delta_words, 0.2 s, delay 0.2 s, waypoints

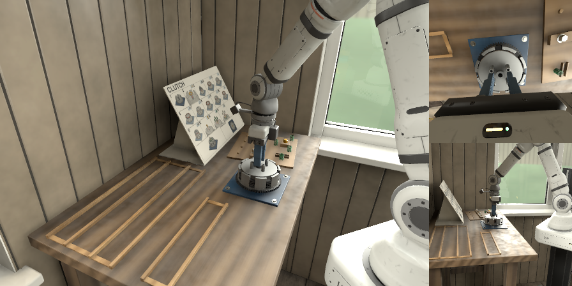R 139 416 746, 0 100 0, 43 0 90, 29. Base. Camera 507, 0 44 90, 100 -1 0

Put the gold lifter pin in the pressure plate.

R right 30 up 37 away 53 tipaway 0 B500500501
